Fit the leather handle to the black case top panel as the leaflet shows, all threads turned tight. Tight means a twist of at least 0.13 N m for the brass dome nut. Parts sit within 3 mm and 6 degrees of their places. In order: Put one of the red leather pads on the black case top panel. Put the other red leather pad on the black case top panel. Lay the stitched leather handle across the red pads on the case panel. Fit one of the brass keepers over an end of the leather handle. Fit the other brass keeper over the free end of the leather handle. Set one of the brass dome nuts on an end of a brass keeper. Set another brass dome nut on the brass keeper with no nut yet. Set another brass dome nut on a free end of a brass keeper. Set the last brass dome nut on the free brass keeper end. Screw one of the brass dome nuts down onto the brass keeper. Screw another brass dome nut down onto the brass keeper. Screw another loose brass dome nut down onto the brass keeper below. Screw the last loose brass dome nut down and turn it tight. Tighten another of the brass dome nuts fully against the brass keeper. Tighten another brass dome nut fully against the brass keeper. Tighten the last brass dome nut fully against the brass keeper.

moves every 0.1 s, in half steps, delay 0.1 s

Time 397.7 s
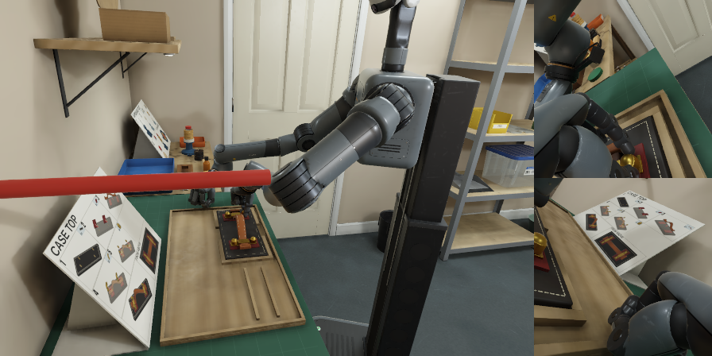C522 R444652529479591463456458421000t535564580i522519597m506544575r487540567e543586567 L486643517498600504541505409003t517467623i525441624m506455564r486458557e518568410

Rt493480509i505561525 L491500497500518500500
Rt493480508i505558525
Rt493480509i505561525
Rt493480508i505558525
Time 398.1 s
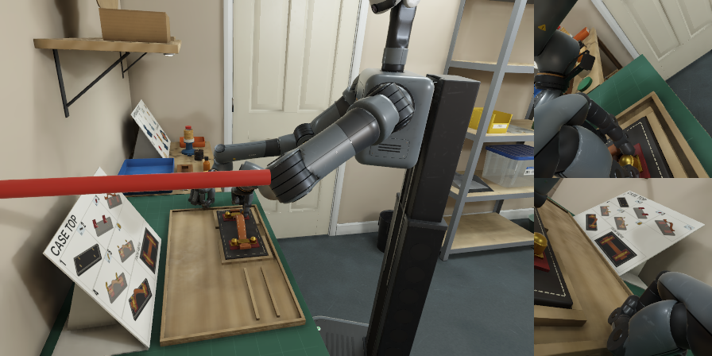C522 R444652529479591463456458421000t535564580i522519597m506544575r487540567e543586567 L486643517498600505534505406003t518467623i525441624m506455564r486458557e516565410

Rt493480509i505561525 L491500497500498500500
Rt493480508i505558525 L491500497500494500500
Rt493480509i505561525 L493500496500490500500
Rt493480508i505558524 L493500496500488500500
Rt493480509i505561524 L491500497499490501500
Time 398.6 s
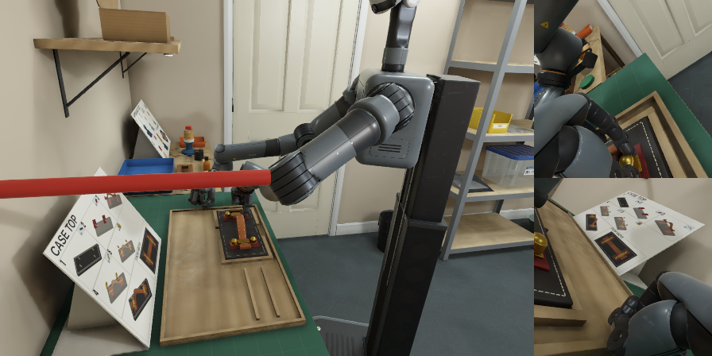C522 R444652529479591463456458421000t535564580i522519598m506544575r487540567e543586567 L486643517499600505538505408003t517467623i525441624m506455564r486458557e517567410

Rt493480508i505558525 L491500497499494501500
Rt493480509i505561525
Rt493480508i505559525
Rt493480509i505561525
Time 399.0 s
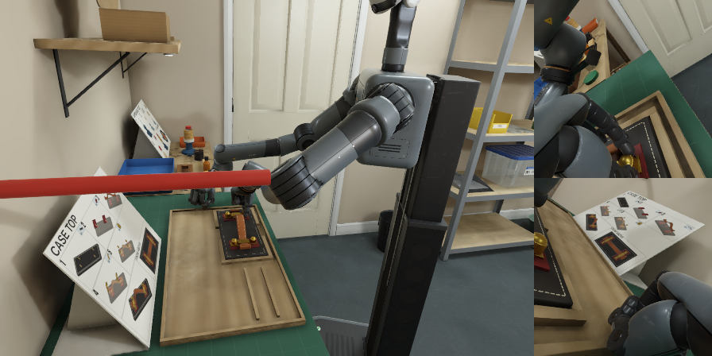C522 R444652529479591463456458421000t535564580i522519597m506544575r487540567e543586567 L486643517498600504542505409003t517467623i525441624m506455564r486458557e518568410

Rt493480508i505558525 L499502499500500500500
Rt493480509i505561525
Rt493480508i505558525 L496500499
Rt493480509i505561525
Rt493480508i505558525 L499500499
Rt493480509i505561525
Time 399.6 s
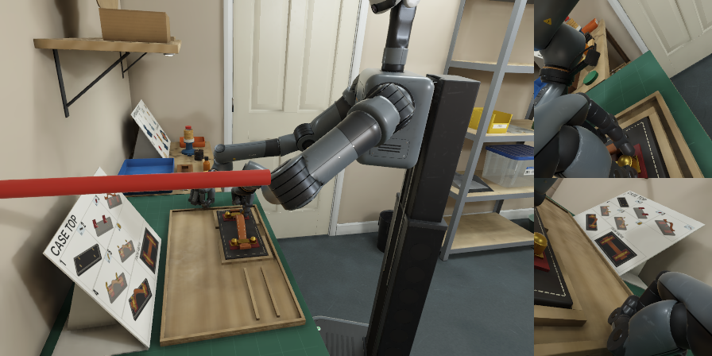C522 R444652529479591463456458421000t535564580i522519597m506544575r487540567e543586567 L487643517498600504541505409002t516466623i525441624m506455564r486458557e518568410

Rt493480508i505559525
Rt493480509i505561525
Rt493480508i505559525 L499500499
Rt493480509i505561525
Rt493480508i505559525
Rt493480509i505561525
Rt493480508i505559525
Rt493480509i505561525 Lt503485495i499514495
Rt493480508i505559525 Lt500501500i500501500
Rt493480509i505561525 Li500499500
Rt493480508i505559525 Lt500501500i500499500
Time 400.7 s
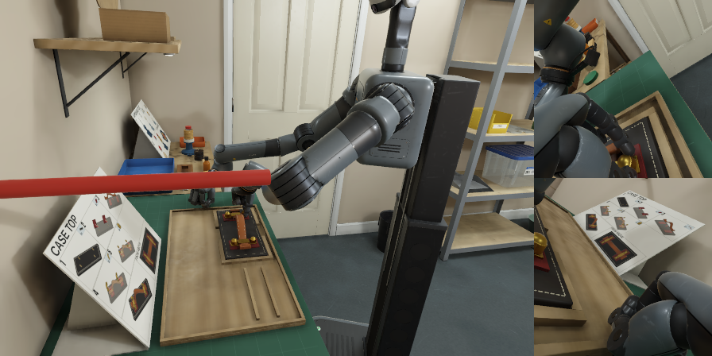C522 R444652529480591463456458421000t535564580i522519597m506544575r487540567e543587567 L487642517498600504542505409005t515468623i525440624m506455564r486458557e518569409

Rt493480509i505561525 Lt500501500i500499500
Rt493480508i505559525 Lt500502500i500498500
Rt493480509i505561525
Rt493480508i505559525 Li500499499
Rt493480509i505561525
Rt493480508i505559525 Lt501502500i500500501m500501505r500501504
Rt493480509i505561525 L497500500i500500501
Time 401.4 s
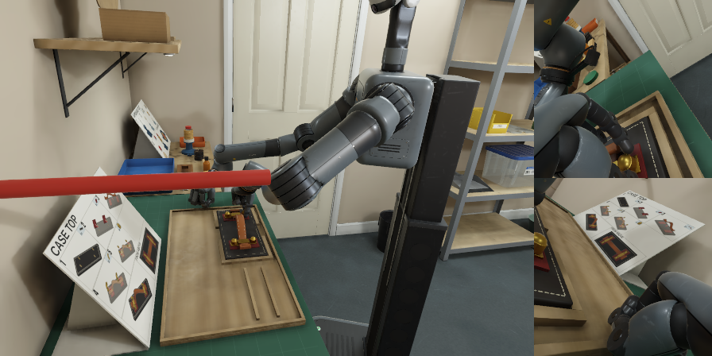C522 R444652529480591463456458421000t535564580i522519597m506544575r487540567e543587567 L487643517498600504542505409008t515471623i525437624m506456565r487458558e518568409

Rt493480508i505559525 L493500499t501501500i500500501m500501507r500501505
Rt493480509i505561525 L490498499i500499500m500500506r500501505
Rt493480508i505559525 Lt501500500r500501505
Rt493480509i505561525
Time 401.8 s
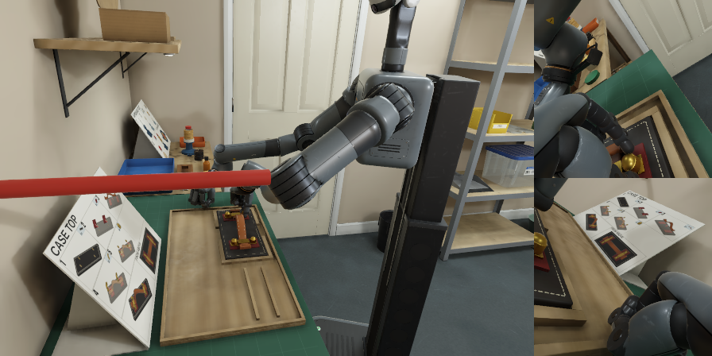C522 R444652529480591463456458421000t535564580i522519597m506544575r487540567e543587567 L485642517498600504542505409009t516472623i525436625m506456573r487460564e518568410

Rt493480508i505559525 Lm500500502
Rt493480509i505561525 Lr500500501
Rt493480508i505559525 L500502500500492500500
Rt493480509i505561525 L501502501500478500500
Rt493480508i505559525 L501500501501468501500
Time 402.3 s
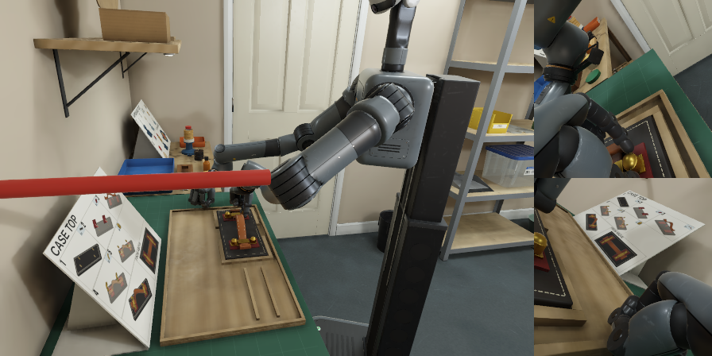C522 R444652529480591463456458421000t535564580i522519597m506544575r487540567e543587567 L485643517498600504546504411009t517472623i525436625m506456575r487460566e520571410

Rt493480509i505561525 L501500501500464503500
Rt493480508i505559525 L500502500499472501500
Rt493480509i505561525 L500502500500488500500
Rt493480508i505559525
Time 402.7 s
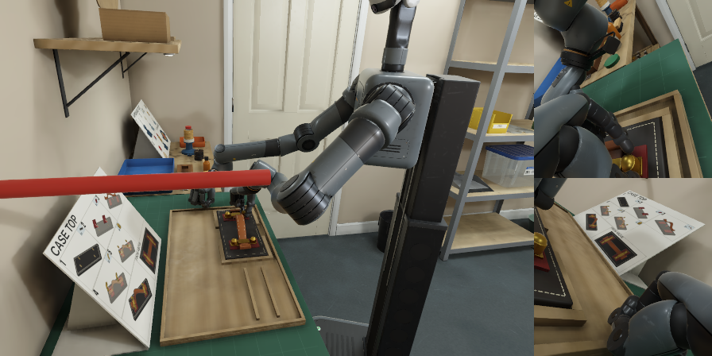C522 R444652529480591463456458421000t535564580i522519597m506544575r487540567e543586567 L486643517497600503564505424009t517472623i525436625m506456575r487460566e525578410

Rt493480509i505561525
Rt493480508i505559525
Rt493480509i505561525 Lt500496500i500505500
Rt493480508i505559525 L497500500
Rt493480509i505561525 Lt500496500i500505500
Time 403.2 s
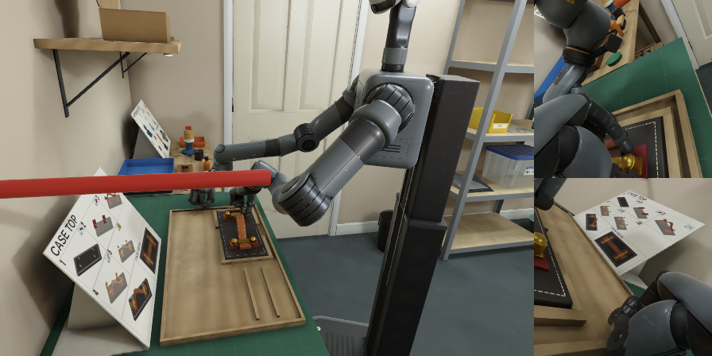C522 R444652529480591463456458421000t535563580i522519597m506544575r487540567e543587567 L486643517497600504564505424006t517470624i525439625m506456575r487460566e525578410

Rt493480508i505559525 L499500499t501496499i500505498
Rt493480509i505561525 Lt502484495i499516494m500500498r500500498
Rt493480508i505559525 Lt503473489i498525487m500500497r500500497
Rt493480509i505561525 Lt504471488i498528486m500500497
Rt493480508i505559525 Lt505471488i498529485m500500497r500500497
Rt493480509i505561525 Lm500500497r500500497
Rt493480508i505559525 Lm500500497
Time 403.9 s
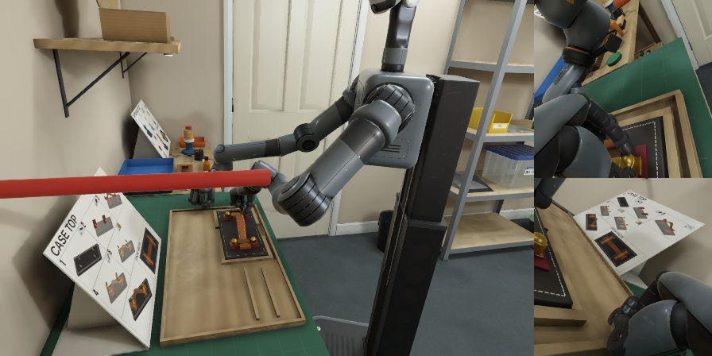C522 R444652529479591463456458421000t535563580i522519597m506544575r487540567e543587567 L486643517497600504564505424003t515467623i525441624m506456571r487460563e525578410

Rt493480509i505561526 Lm500500497r500500497
Rt493480508i505559526
Rt493480509i505561525 Lm500500497r500499497
Rt493480508i505559525
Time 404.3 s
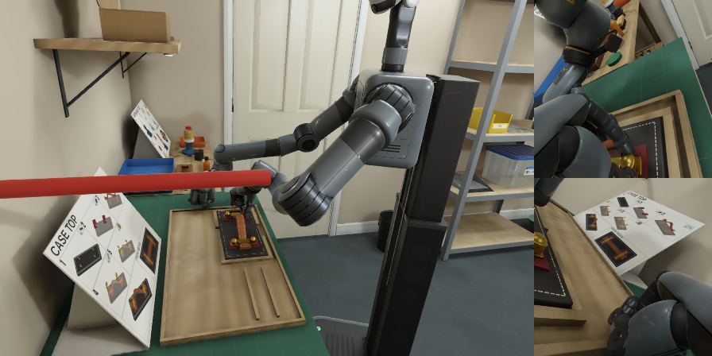C522 R444652529479591463456458421000t535563580i522519597m506544575r487540567e543587567 L486643517497600504564505424003t515467623i525441624m506456567r487460559e525578410

Rt493480509i505561525
Rt493480508i505559525 Lm500499498r500499499
Rt493480509i505561525
Rt493480508i505558524 L496500499500508500500
Rt493480509i505561525 L496500499500522500500
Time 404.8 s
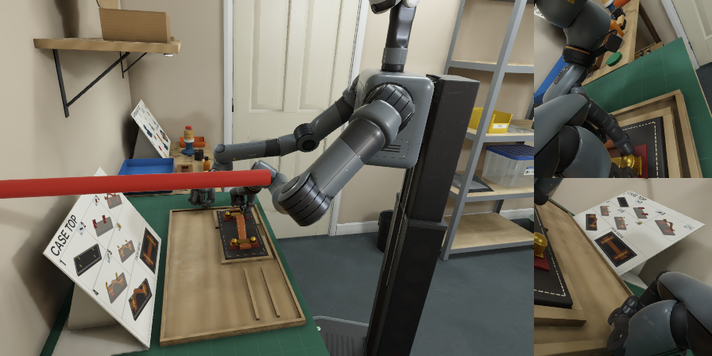C522 R444652529479591463456458421000t535563581i522519597m506544575r487540567e543587567 L486643517497600504563505422003t515468623i525441624m506455564r487458557e524577410

Rt493480508i505559525 L497500497500522500500
Rt493480509i505561525 L497500497500512500500
Rt493480507i505559525
Rt493480509i505561525
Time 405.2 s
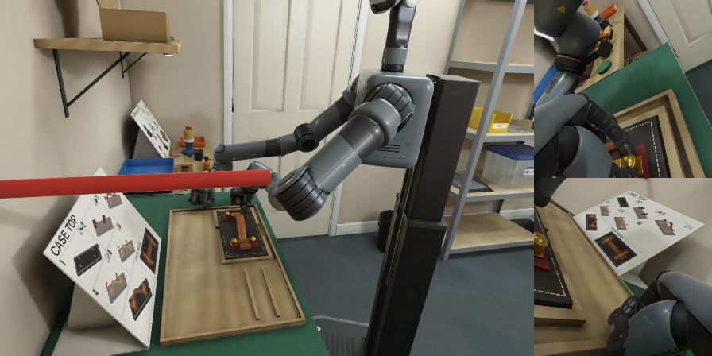C522 R444652529480591463456458421000t535563580i522519597m506544575r487540567e543587567 L486643517497600504554505416003t516468623i525441624m506455564r487458557e522574410

Rt493480508i505559525
Rt493480509i505561525 L497500497500506500500
Rt493480507i505559525 L497500497500516500500
Rt493480509i505561525 L496500496500516500500
Rt493480508i505559525
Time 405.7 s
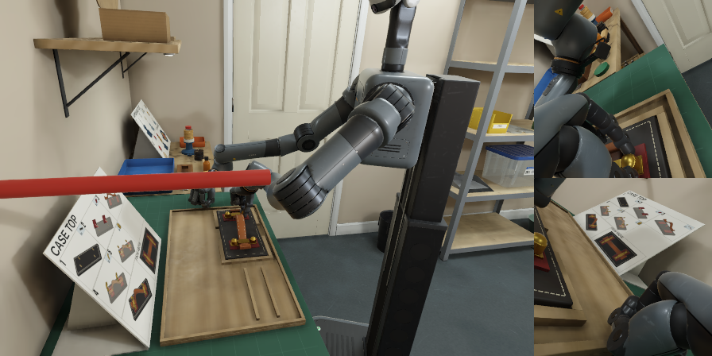C522 R444652529480591463456458421000t535563580i522519597m506544575r487540567e543587567 L485643517497600504549505413004t517468623i525441625m506455564r487458557e520572409

Rt493480509i505561525 L497500497
Rt493480507i505558524
Rt493480509i505561524
Rt493480507i505559525 L497500497500508500500
Rt493480509i505561525 L497500497499516499500
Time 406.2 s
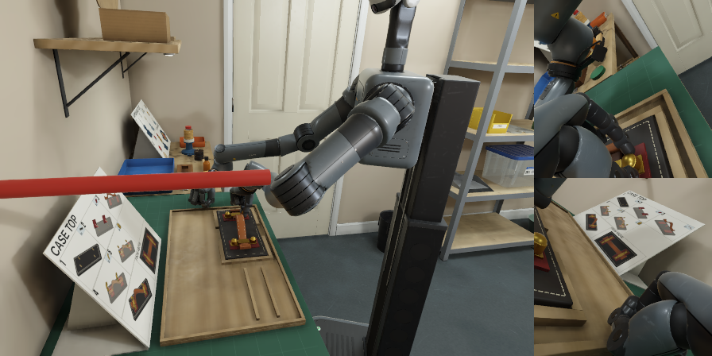C522 R444652529480591463456458421000t535563581i522519597m506544575r487540567e543587567 L485643517497600505547505412004t517468623i525441625m506455564r487458557e520571409

Rt493480507i505559525 L497500497499516499500
Rt493480509i505561525
Rt493480507i505559525 L497500497
Rt493480509i505561525
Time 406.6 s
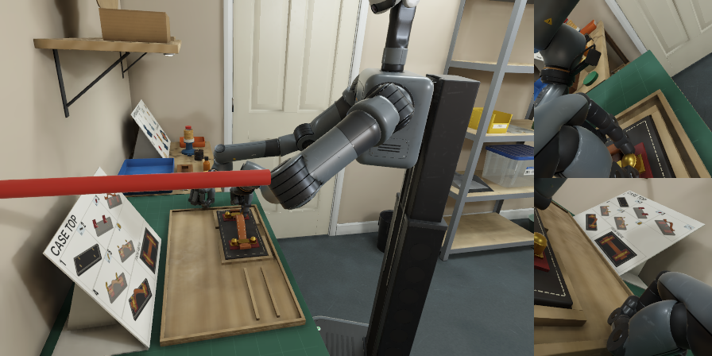C522 R444652529479591463456458421000t535563580i522519597m506544575r487540567e543587567 L485643517498600504540505408004t517468623i525441625m506455564r487458557e518568410

Rt493480507i505559525 L497500497500502500500
Rt493480509i505561525
Rt493480507i505559525
Rt493480509i505561525 L497500497500506500500
Rt493480507i505559525 L497500497500516500500
Rt493480509i505561525 L497500497500516500500
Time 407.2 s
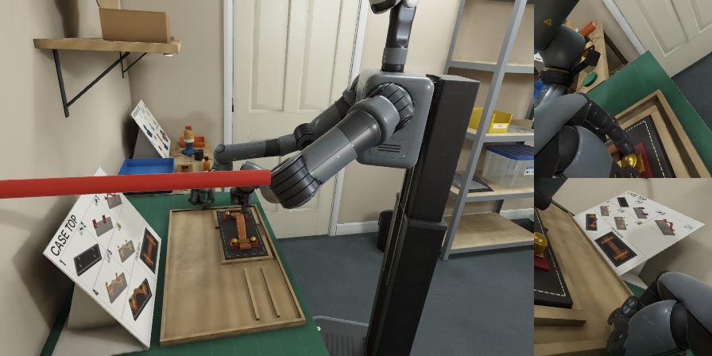C522 R444652529479591463456458421000t535563581i522519597m506544575r487540567e543586567 L485643517498600505536505407004t518468623i525440625m506455564r487458557e516566410

Rt493481507i505559525
Rt493480509i505561525 L497500497500504500500
Rt493480507i505559525
Rt493480509i505561525
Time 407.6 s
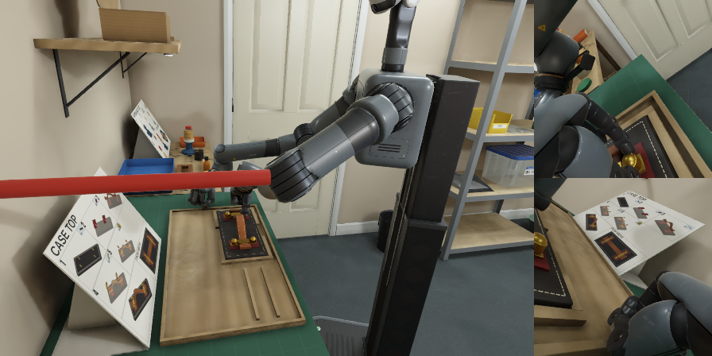C522 R444652529479591463456458421000t535563581i522519597m506544575r487540567e543587567 L485643517498600505531505405004t518468623i525440625m506455564r487458557e515565410

Rt493481507i505559525 L497500497500506500500
Rt493480509i505561525 L497500497499516499500
Rt493481507i505559525 L497500497499518499500e476464511
Rt493480509i505561525
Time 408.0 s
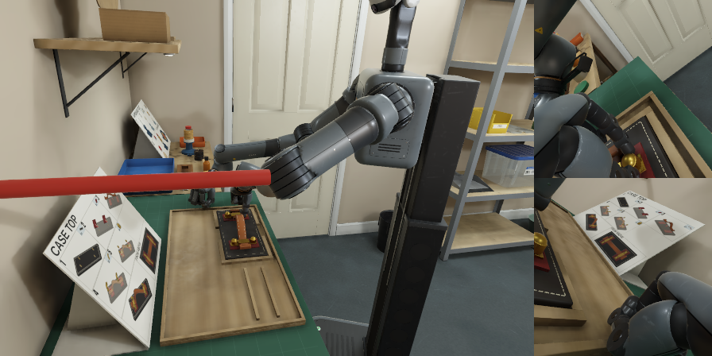C522 R444652529479591463456458421000t535563581i522519597m506544575r487540567e543587567 L486643517499600505524505403004t518468623i525441625m506455564r487458557e512560412

Rt493481507i505559524
Rt493480509i505561524
Rt493480507i505559524
Rt493480509i505561525 L493500496500498500500
Rt493481507i505559525 L493500496500492500500
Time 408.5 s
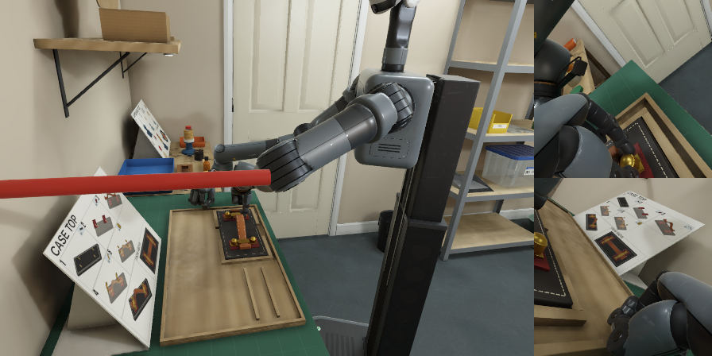C522 R444652529479591463456458421000t535563581i522519597m506544575r487540567e543586567 L486643517499600505522505403003t517468623i525441625m506455564r487458557e512560412

Rt493480509i505561525 L494500497500490500500
Rt493481507i505559525 L494500497500488503500
Rt493480509i505561525 L493500496500490503500
Rt493481507i505559525
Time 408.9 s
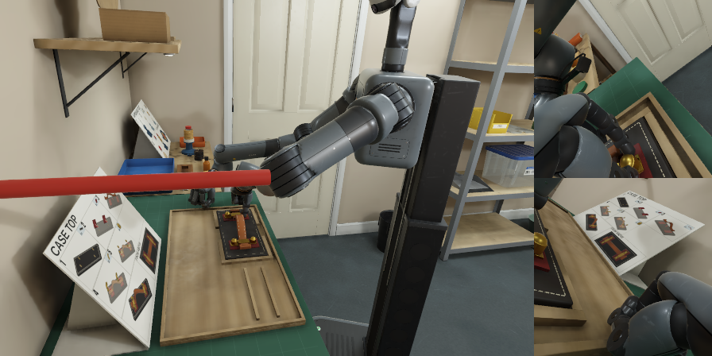C522 R444652529479591463456458421000t535563581i522519597m506544575r487540567e543586567 L486643517498600505530505405003t516467623i525441625m506455564r487458557e515564410

Rt493480509i505561525
Rt493481507i505559524
Rt493480509i505561524
Rt493481507i505559524 L499502499500500500500
Rt493480509i505561525
Rt493481507i505559525
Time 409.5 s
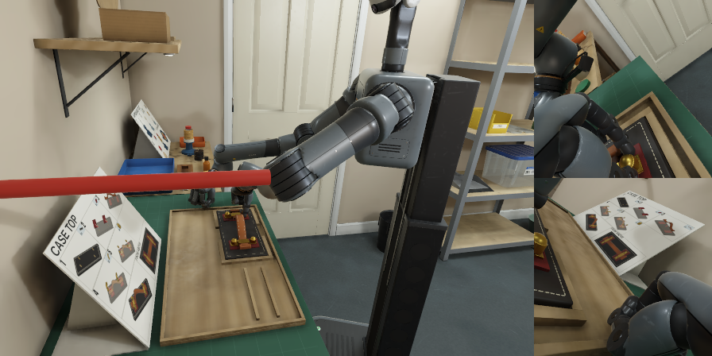C522 R444652529479591463456458421000t535563581i522519597m506544575r487540567e543586567 L486643517498600505531505405003t516467623i525441624m506455564r487458557e515565410

Rt493480509i505561525 L496500499
Rt493481507i505559525 L499500499
Rt493480509i505561525
Rt493481507i505559525
Rt493480509i505561524
Rt493481507i505559524
Rt493480509i505561524 Lt503485495i499514494
Rt493481507i505559525 Lt500501500i500501500
Rt493480509i505561525 Li500499500
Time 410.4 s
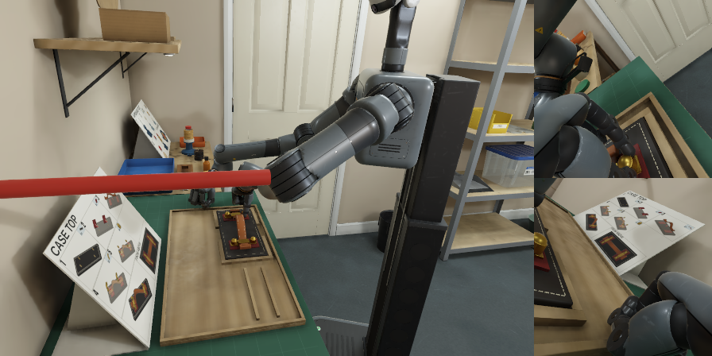C522 R444652529479591463456458421000t535563581i522519597m506544575r487540567e543587567 L486643517498600505531505405003t515467623i525441624m506455564r487458557e516565410

Rt493481507i505559525 Lt500501500i500499500
Rt493480509i505561525 L499502499t500501500i500499500
Rt493481507i505559525 Lt500502500i500498500
Rt493480509i505561525 Lt500502500
Rt493481507i505559525 Li500499499
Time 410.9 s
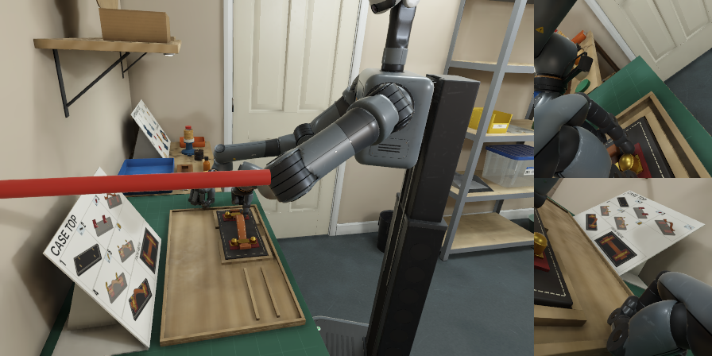C522 R444652529480591463456458421000t535563581i522519597m506544575r487540567e543587567 L486643517498600505531505405009t515471623i525437624m506455564r487458557e515565410

Rt493480509i505561525
Rt493481507i505559525
Rt493480509i505561525 L497500500
Rt493481507i505559525 L493498499
Rt493480509i505561525 L491498497m500500501r500500501
Rt493481507i505559525
